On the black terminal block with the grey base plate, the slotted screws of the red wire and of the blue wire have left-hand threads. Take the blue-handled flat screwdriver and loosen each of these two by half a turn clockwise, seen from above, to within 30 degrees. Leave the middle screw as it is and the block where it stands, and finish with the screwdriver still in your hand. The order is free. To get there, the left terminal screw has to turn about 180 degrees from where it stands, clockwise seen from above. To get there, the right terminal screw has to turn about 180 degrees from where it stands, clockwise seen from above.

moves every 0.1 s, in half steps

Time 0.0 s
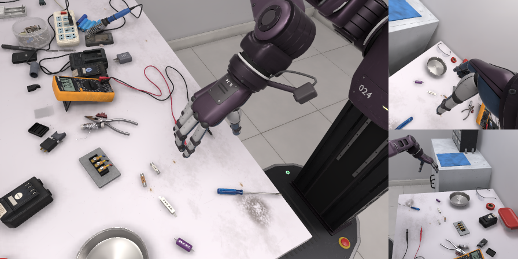C551 R514597323500600500411500455080t513490603i518589604m503590605r489590602l476588586e538546402

R502498499
Rm500499500
Ri498500500m500484499r500491501l500498501
Ri496500500m500463488r500464495l502480506
Ri496500500m501453468r502447473l505455497
Ri497500500m502465463r502458456l506449473
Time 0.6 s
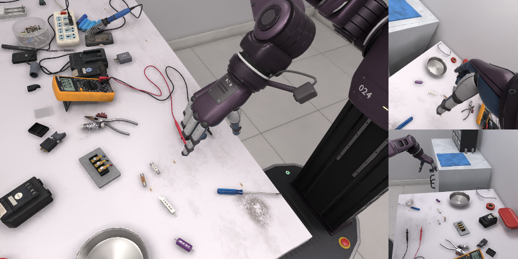C551 R514597323500600500411500455064t513490603i514589604m504544584r490542587l479553589e538546402

Rm501485474r502481463l503469461
Rl502490471
Rm500499495r500500496l500500487
Rt500501500i500499500m500500496r500500496l501500495
R506506502t500508501i500491500
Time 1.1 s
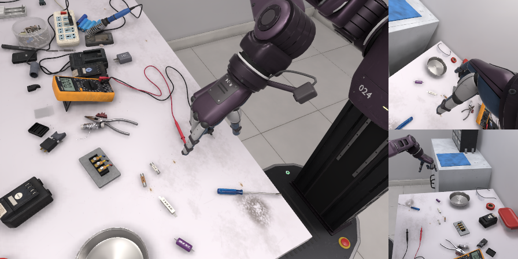C551 R514597323500600500411500455059t513490603i513587604m505537563r491534557l482532551e538546402

R507516504t500512496i500486493
R507520504t500514490i500485487
R506512502t500512487i500489488
Rt500511490i500490494
Rt501511495i501490498
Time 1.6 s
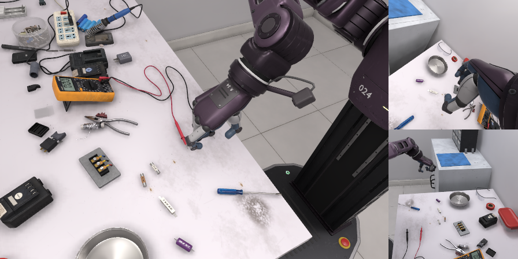C551 R515600324500600500411500455027t513511591i513565592m505537563r491533556l482533550e538547402

Rt501510498i501495500
Rt501505500i501495500
hold
hold
R503498497t500501500
Rt499501499i500497499
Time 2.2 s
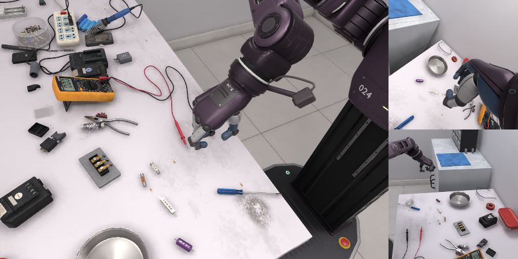C551 R515600324500600500411500455017t514518591i514559592m505537563r491533556l482533550e538547402

Rt500507497i501492497m501500498r500500498l500500498
R504498499t500501500i500501500m501500500r500501500l500501500
hold
Rt500498501m500500501r500500501l500500501
R505500497499500498500
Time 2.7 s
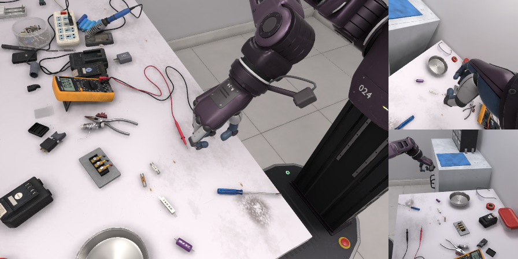C551 R515600323500600500411500455014t514520591i514559591m506537562r492534556l482533550e538547402

R511506497496502493500
R521512493492504483500e498504501
R532516490488508474500e498504501
R544518485485510463500e495508503
R553520481482514454500e492514506
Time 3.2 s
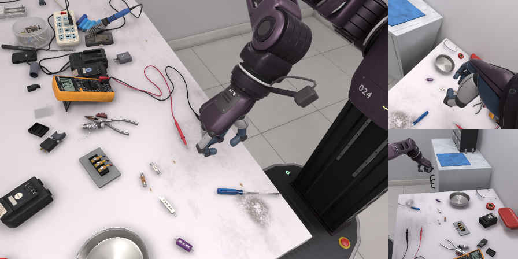C551 R521603321516598492410511458015t514520590i514559591m506537562r492534556l482533550e537548403

R562518478477518446500e492516508
R569514473474524437500e489520509
R574502471472528428500e489520511
R574492466471534417500e488524513
R570478463470540411500e488526513
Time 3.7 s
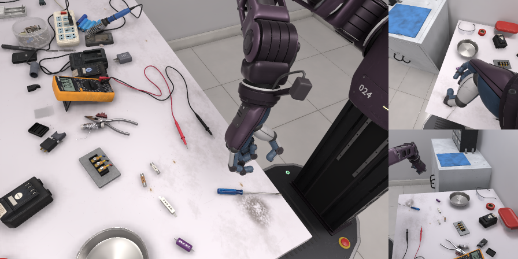C551 R538604314559573465419551469015t514520590i514559591m506537562r492534556l482533550e535552405

R564464457471548403500e488528515
R549450457472554397500e488528515
R529442456474560389500e487532517
R505436460478564384500e486536519
R479436463484568377500e486538519
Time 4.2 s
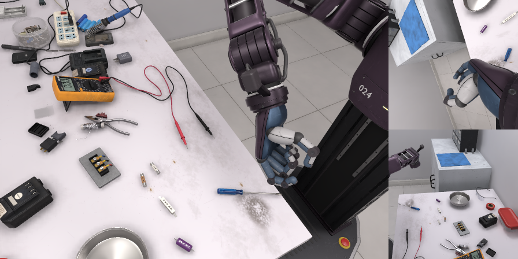C551 R548591303566502425473594479015t514520590i514559591m506537562r492534556l482533550e532559408

R454444471489570375500e488538520
R429458479494574372500e489538518
R412480488498574369500e490538520
R401504500503574368500e492538523
R397530511507572367500e492540521
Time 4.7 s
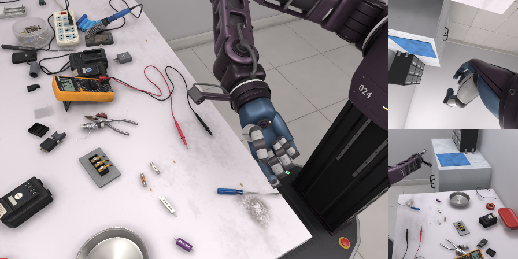C551 R528581298488465407555576465015t514520590i514559591m506537562r492534556l482533550e530567412

R402554523511572368500e494536521
R414578535514570371500e496534524
R432598544520566375500e497532520
R451614551521564377500e498530522
R473622555526560383500e499526518
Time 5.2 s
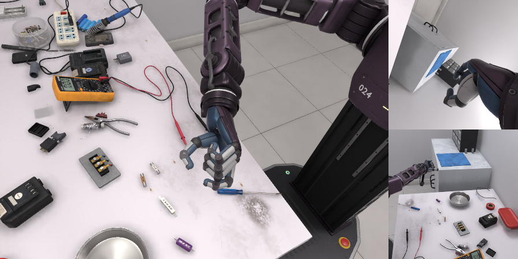C551 R506603308431526433571508430015t514520590i514559591m506537562r492534556l482533550e529575417

R494622559529556388500e500524516
R515616560530550396500e499524510
R531608560531546403500e500526515
R544596558531540411500e501524513
R552580554530534419500e501516511
